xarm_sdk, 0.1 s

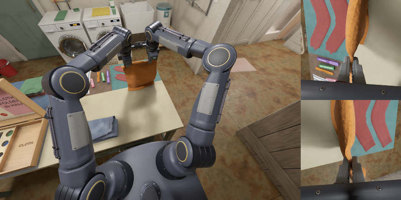R 638 -190 1110, 34 0 -94, 94 0 34, 5. L 637 -41 1110, 34 0 -94, -94 0 -34, 4. Base. Head -16 56. Camera 43 -21 1556, 54 -16 -83, -28 -96 0
right.set_servo_cartesian([637.9, -189.7, 1109.9, 160.1, -0.2, 90.0])
right.set_gripper_position(41)
left.set_servo_cartesian([636.9, -41.5, 1110.1, -160.2, -0.2, -89.9])
left.set_gripper_position(34)
base.move(0.0, 0.0, 0.0)
head.move(-16.2, 55.6)

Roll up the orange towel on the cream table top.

right.set_servo_cartesian([608.4, -190.4, 1089.9, 161.2, 0.0, 90.2])
right.set_gripper_position(31)
left.set_servo_cartesian([607.4, -41.5, 1090.4, -161.5, 0.0, -89.9])
left.set_gripper_position(0)
base.move(0.0, 0.2, 0.0)
